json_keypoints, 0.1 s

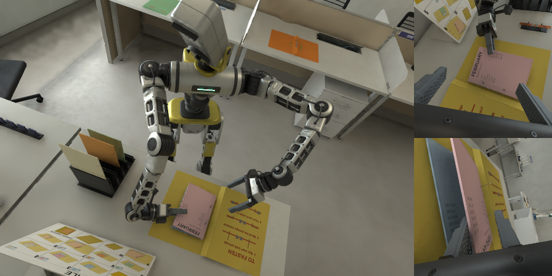R 496 -78 55, -5 94 -33, 15 33 93, 37. L 500 96 236, 11 -73 -68, -93 17 -33, 110. Base. Camera 807 -174 1064, -56 19 -80, 9 98 17
{"right": {"points": [502.3, -191.0, 94.6, 491.8, -87.3, 28.7, 500.2, -68.3, 81.8]}, "left": {"points": [487.3, 182.9, 317.3, 440.2, 107.0, 214.2, 560.7, 84.7, 257.5]}, "base": [0.0, 0.0, 0.000]}

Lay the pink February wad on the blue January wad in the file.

{"right": {"points": [502.2, -191.1, 94.6, 489.6, -92.4, 14.7, 502.4, -63.5, 95.8]}, "left": {"points": [487.5, 183.0, 317.4, 440.4, 107.1, 214.3, 560.9, 84.7, 257.6]}}
